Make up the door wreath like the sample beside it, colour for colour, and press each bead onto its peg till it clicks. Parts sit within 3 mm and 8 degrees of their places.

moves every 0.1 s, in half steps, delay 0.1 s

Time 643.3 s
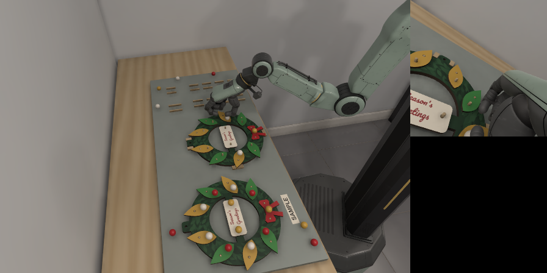C546 R510684454494600500400494507013t522534628i524580630m508553589r487548580e623659444

R497470552500490500500t500500501
R496480585500484498500t500500499
R495492603501480496500t500501499
R494498607501480496500
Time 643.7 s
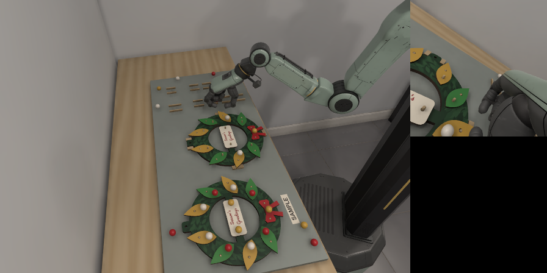C546 R509679465494600500400494500014t522533630i524580630m508553589r487548580e619657448

R494500598501480496500
R496502585501482496500
R498510562500488498500
R499518542500494500500
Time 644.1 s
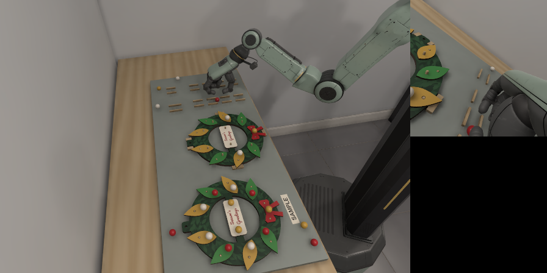C546 R508679486498600499401497484014t522533629i524580630m508553589r487548580e610653459

R501514520
R499504506502500500500
hold
hold
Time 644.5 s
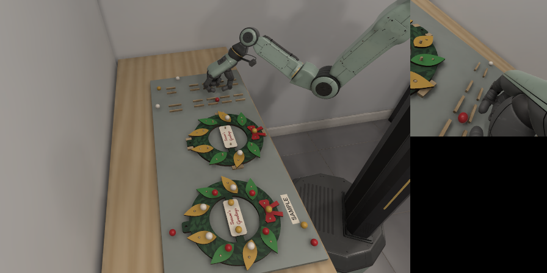C546 R508682492498600499402498481013t522533629i524580630m508553589r487548580e609652462

hold
R494510487
R488520474
R490528476
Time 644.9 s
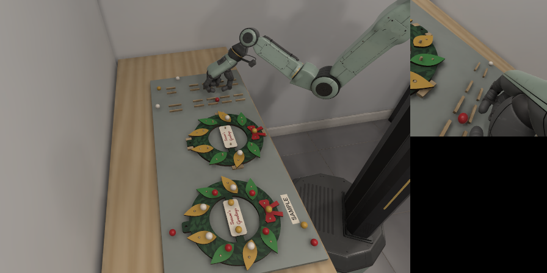C546 R507683491498600500402498482013t522533629i524580630m508553589r487548580e609652462

R492530485
R497528493
R500524498
R502522500
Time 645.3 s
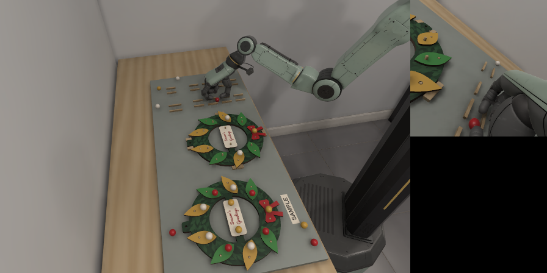C546 R506689488498600500402498481013t522533629i524580630m508553589r487548580e610653460

R500518500
hold
hold
Ri499500500
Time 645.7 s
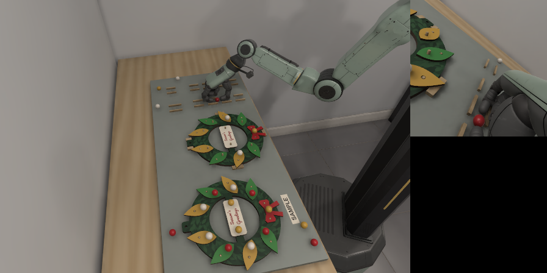C546 R506692488497600500402497482014t522533628i524579630m508553589r487548580e610653459

Ri499500501
R500506500t500501501i500499501
Rt500505501i500496501
Rt500505500i501495500
hold
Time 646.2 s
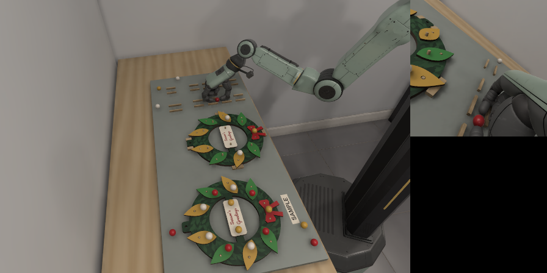C546 R506691488497600500402497482011t522535629i523578631m508553589r487548580e610653459

Ri501495500
Ri500495500
Rt500502500
Rt500499500i500499500
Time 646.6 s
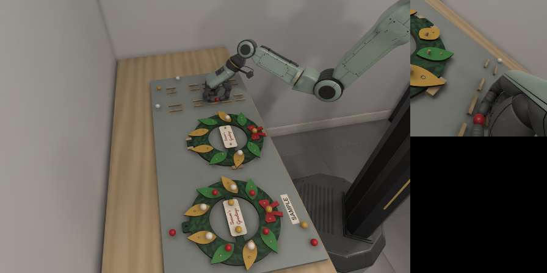C546 R506692488497600500402497482007t522537629i524573630m508553589r487548580e610653459

Rt500501499i500498499m500500499r500500499
Rt500503498i500497498m500500496r500500496
hold
Rt500503499i500496499m500500496r500500496
Rm500500496r500500497
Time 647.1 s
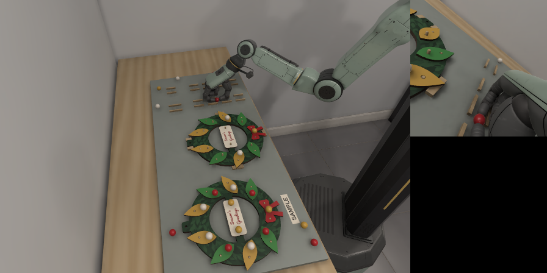C546 R506692488497600500402497482006t522538627i524572629m508553586r487548576e610653459

Rm500500496r500500497
Rt500503500m500500496r500501497
hold
R500496500m500500496r500501497
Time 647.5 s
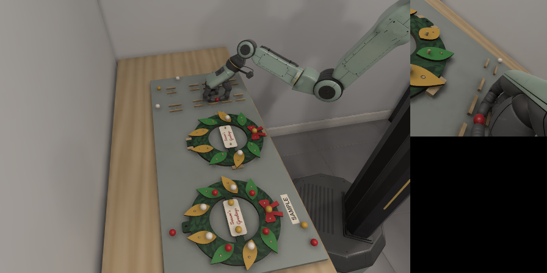C546 R506692488497600500402497482005t522538628i524572629m508553582r487548573e610653459

R500486500
R503466496t501504499i501496499m500501497r500501497
R508450487
R522448463500502500500
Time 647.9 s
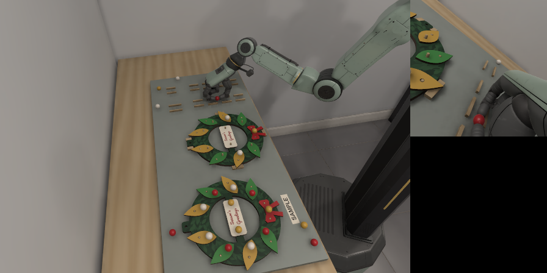C546 R506688487498600500402498482005t522538629i524571630m508553577r487550569e610653459

R539456438500506498500t500505498r500502499
R550474419500508498500
R556492410500508500500
R558500406498508500500
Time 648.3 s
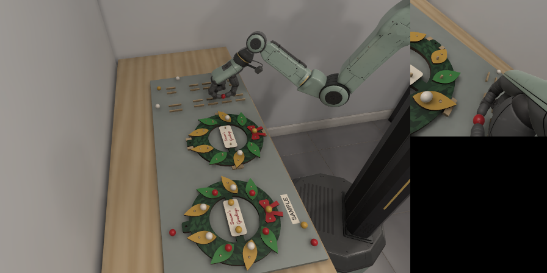C546 R512679478498600500401498485005t522538628i525571630m508554576r487552567e617656453

R556502408498508498500
R550508417498508498500
R544518430498506500500
R530530454500504500500
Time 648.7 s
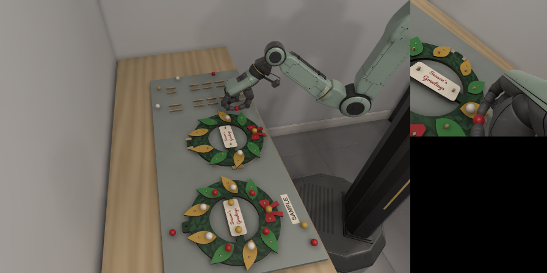C546 R526679455498600500400498492005t522538628i525571630m508554576r487552567e632660444

R514534476
R504524490
R500510498498500500500
hold
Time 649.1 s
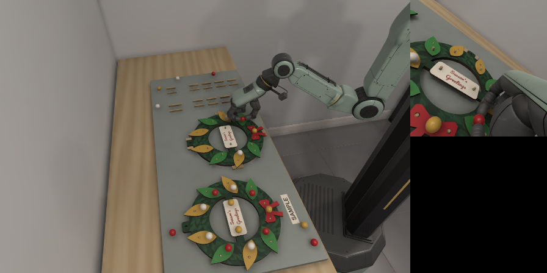C546 R530685448498600500400498494005t522538628i525571630m508554576r487552567e640661442

hold
hold
R500498502
hold
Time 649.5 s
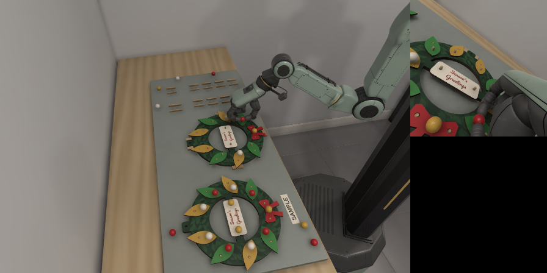C546 R530685448498600500400498494005t522538628i525571630m508554576r487552567e640661442

R500502500t502504498
R500504500
R500506500
R500506500
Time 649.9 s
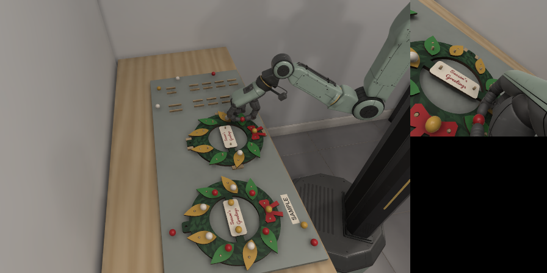C546 R530686449498600500400498494005t523538628i525571630m508554576r487552567e640661442

R502508500
R502510500
R500506500
hold
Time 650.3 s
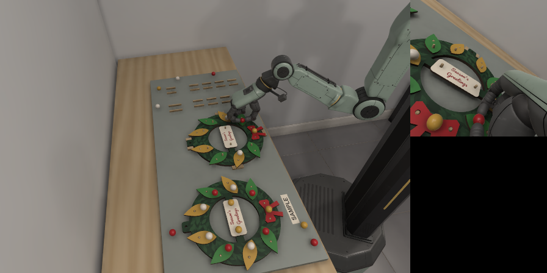C546 R530687449498600500400498494005t523538628i525571630m508554576r487552567e641661441

hold
Rt500503499i500497499
Rt500501500i500499500
Rt500499500i500501500
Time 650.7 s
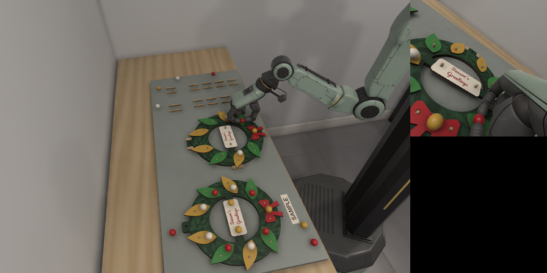C546 R530688449498600500400498494005t523538628i525571630m508554576r487552567e641661441

hold
Rt500499500
Rt500499500i500501500
Rt500496500i500503499
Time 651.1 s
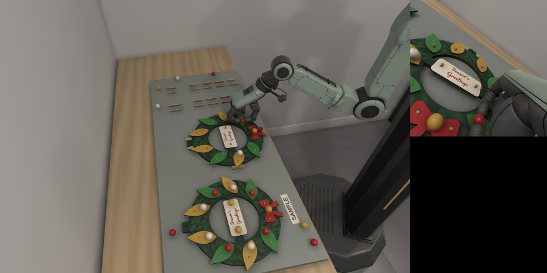C546 R530688449498600500400498494008t523536628i524573631m508554576r487552567e641661441

Rt500496500i499505500
Rt500498500i499505500m500499503r500499502
Rt500501500m500499507r500497507
R500498500m500498509r500497508
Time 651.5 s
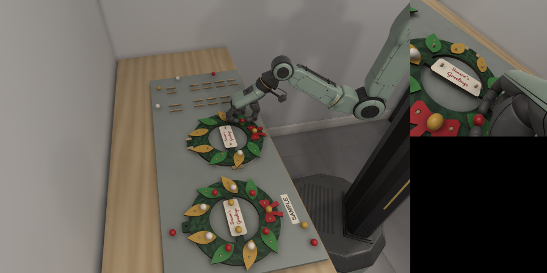C546 R530688449498600500400498494014t523533628i523578630m508553578r487551569e641661441

R500490500m500500507r500498508
R500480500m500500506r500499505
R496476499500500502500r500500504
R488476498499500504500r500500502
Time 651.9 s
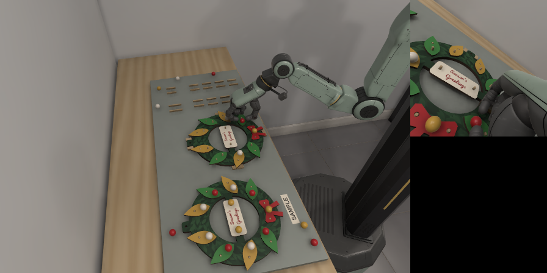C546 R530685449497600500400497494012t523534628i523579630m508552588r487548578e640661442

R478484498499500504500
R474496498499500504500m500500501
R480506499499500504500
R492508499
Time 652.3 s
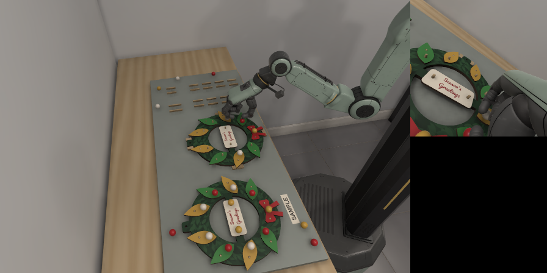C546 R525682448494600499400494494012t523534628i523579630m508552589r487548579e636661442

R498510500
R500510500
R500512500t499499501
R500514500
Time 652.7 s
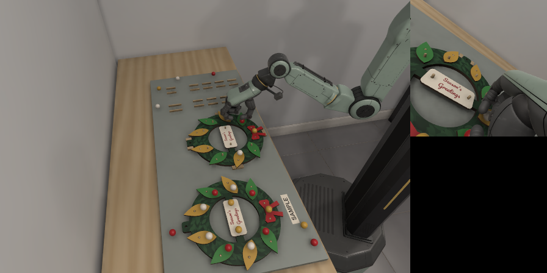C546 R525684448493600499400493494011t523535627i523579630m508552590r487548579e636661442

R500514500
hold
Rt500498503
hold
R500508502t500497504
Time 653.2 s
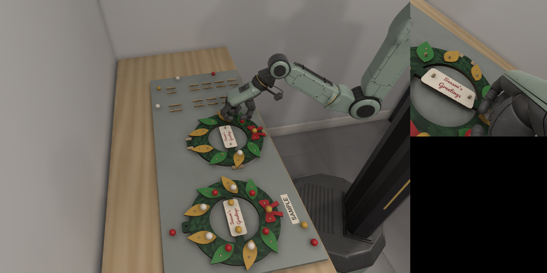C546 R525684448494600499400494494011t522535627i523579630m508552590r487548579e637661442

R499492508
R497474520t500496504
R490470549502502502500t499498501
R485480579500504500500t500501499
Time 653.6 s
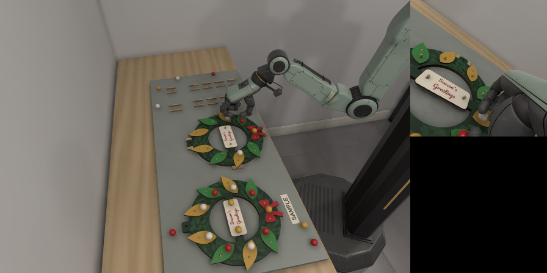C546 R524680451494600499400494494014t522532631i523579630m508552590r487548579e635661443

R482492598500504498500t500502498
R480498606500504498500
R480500606500504498500
R480500606502506498500
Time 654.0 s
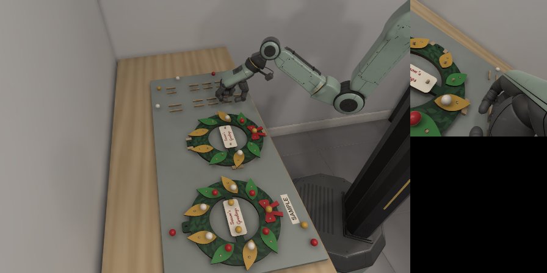C546 R520679473495600499400494497013t522533629i523579630m508552590r487548579e626659448

R481498604
R481498604500504498500
R479500604500506498500
R479500604
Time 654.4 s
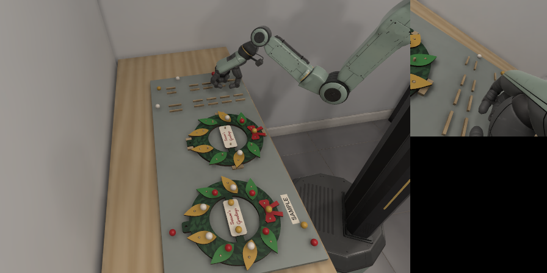C546 R516679494496600499400496500013t522533629i523579630m508552590r487548579e616655458

R480500606502504498500
R481500604502506498500
R479498604
R479498604502504500500
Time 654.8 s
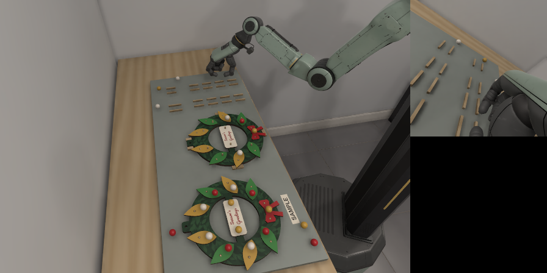C546 R511679517497600499400497503013t522533629i523579630m508552590r487548579e607649471

R482500594502504500500
R485502579502504500500
R489510557502504500500
R492516537
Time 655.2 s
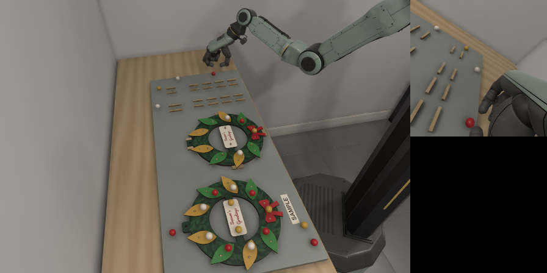C546 R507679538498600499400498506013t522533629i523579630m508552590r487548579e600640484

R495514517
hold
R500500498
hold
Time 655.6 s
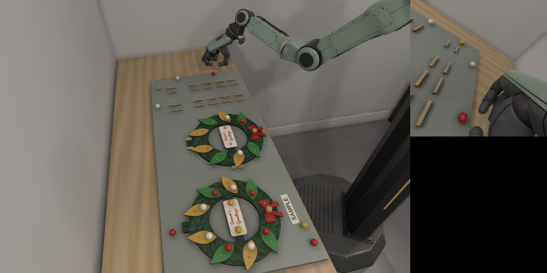C546 R506682544498600500400498507013t522533629i523579630m508552590r487548579e599637487

hold
hold
R490510488
R481522479
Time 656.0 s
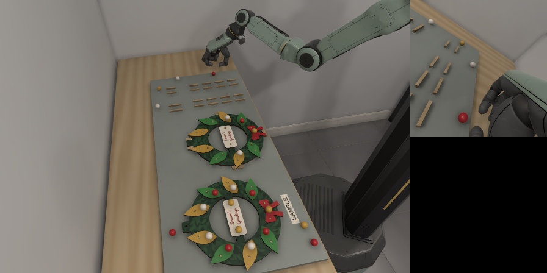C546 R506682543497600500400497507013t522533629i523579630m508552590r487548579e599638487

R483530481
R490530488
R497528495
R500524498
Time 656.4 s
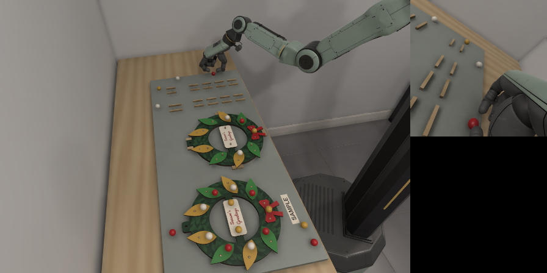C546 R503688540498600500400498507013t522533629i523579630m508552590r487548579e598638485

R500520500500500500500
R500516500
R500510500
hold
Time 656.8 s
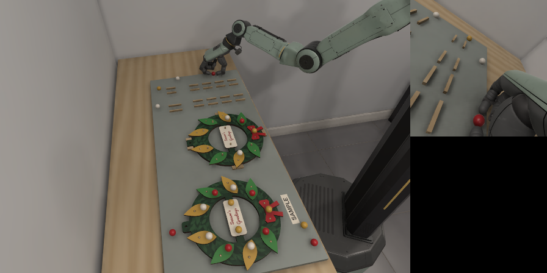C546 R503692540498600500400498507013t522533629i523579630m508552590r487548579e598638484

hold
Rt500503500i500497500
Rt500504500i500496500
hold
Rt500504500i501496500
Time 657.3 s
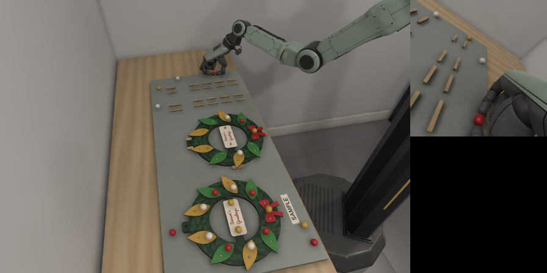C546 R503692540498600500400498507011t522534629i524576630m508552590r487548579e598638484

Ri501496500
Ri501496501
Rt500503500i500496501
Rt500499500i500499500
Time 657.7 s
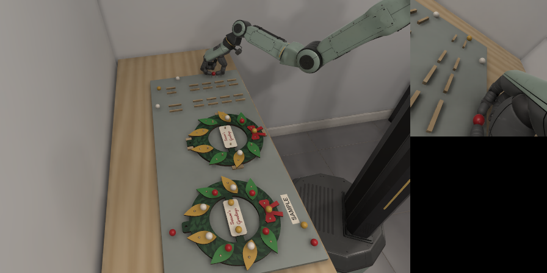C546 R503692540498600500400498507007t522536629i525573630m508552590r487548579e598638484

Rt500501499i500499499m500500499
Rt500504498i500498498m500500496r500500497
Rr500500496
Ri500497499m500500496
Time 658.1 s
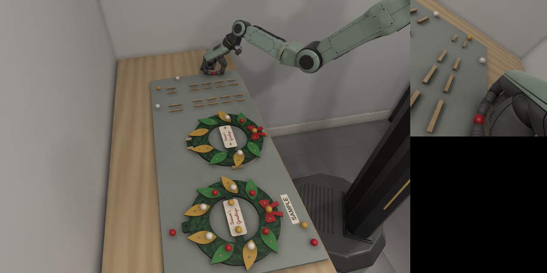C546 R503692540498600500400498507005t522537628i524572629m508552587r487549578e598638484

Rt500503500m500500496r500500497
Rm500500496r500500497
hold
R500500500i500496500m500500496r500501497
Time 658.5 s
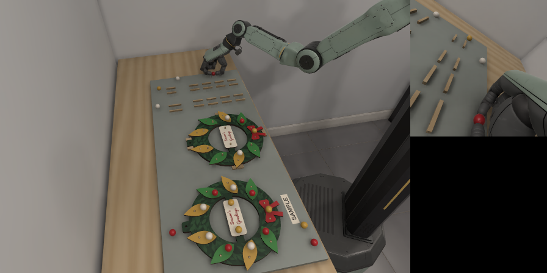C546 R503692540498600500400498507005t522538628i524572629m508552583r487549574e598638484

R500492500
R500476498t501503499m500500496r500501497
R499458494t501505499i501495498m500501497r500501497
R498450473
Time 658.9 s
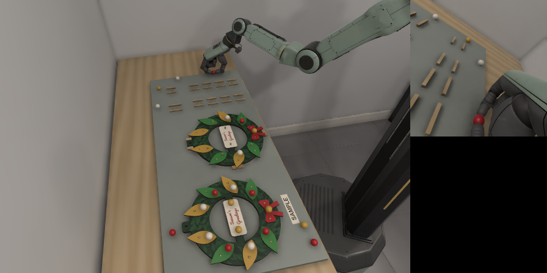C546 R503688539498600500400498507005t522537628i524571631m508552578r487550570e598638484

R499450445
R497464418t500505498m500501499r500501499
R498484402
R497496396
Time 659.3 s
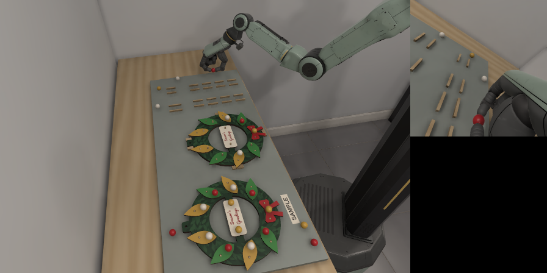C546 R503679529497600500400497507005t522538629i524571631m508553576r487551568e599642478

R497500394
R497500394
R497500396
R497502396
